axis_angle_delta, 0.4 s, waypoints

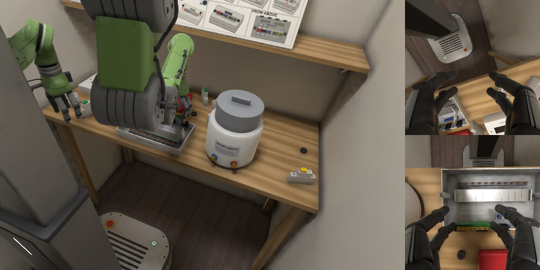R 396 -110 869, -25 -1 -97, -2 100 -1, 84, tips 19 -50 147, 18 50 147, -18 41 147, -18 -40 147. L 194 191 918, 0 0 -100, 38 93 0, 57, tips 18 37 146, 18 -36 147, -18 -37 147, -18 37 146. Base. Camera -254 -425 1442, 70 20 -68, 35 -93 8

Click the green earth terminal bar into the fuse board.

right position: -0.2 -0.2 -3.8; rotation: 0.37 -0.82 -0.44 1.0; gripper: 8.4; thumb: 0.0 0.0 0.0; index: 0.0 0.0 0.0; middle: 0.0 -1.8 -0.2; ring: 0.0 1.9 -0.3
left position: 0.0 0.1 0.0; rotation: 0.92 0.38 -0.05 0.3; gripper: 5.8; thumb: 0.0 0.0 0.0; index: 0.0 0.0 0.0; middle: 0.0 0.1 0.0; ring: 0.0 0.0 0.0
base: 0.0 0.0 0.0
